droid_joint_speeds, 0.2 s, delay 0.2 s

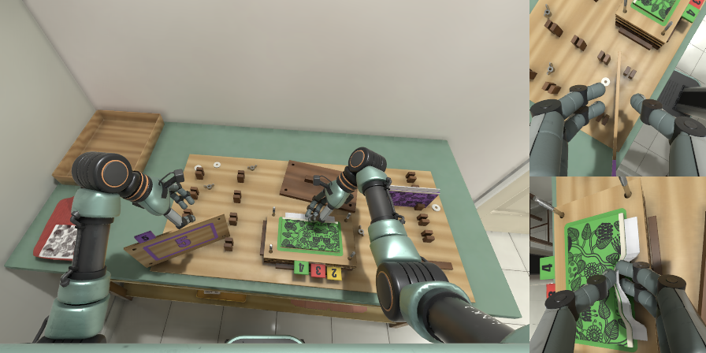R joints 24 3 64 33 -101 13, 491 -145 919, -22 50 -84, 94 -11 -31, 0, tips 0 -9 145, 12 6 146, -12 7 146. L joints 3 14 121 39 -108 41, 435 192 1063, 16 -39 -91, -92 -38 0, 28, tips 0 23 145, 12 -22 147, -12 -22 147. Torso joints 890. Base. Head 0 54. Camera 126 0 1641, 58 0 -81, 0 -100 0

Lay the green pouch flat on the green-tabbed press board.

[-0.01, 0.00, 0.01, 0.00, 0.00, 0.00, 1.00, 0.000, 0.000, 0.000, 0.000, 0.000, 0.000, 0.000, 0.000, 0.000, 0.00, 0.00, 0.00, 0.00, 0.00, 0.00, 0.78, 0.000, 0.000, 0.000, 0.000, 0.000, 0.000, 0.000, 0.000, 0.000, 0.000, 0.000, 0.000, 0.00, 0.00, 0.00]
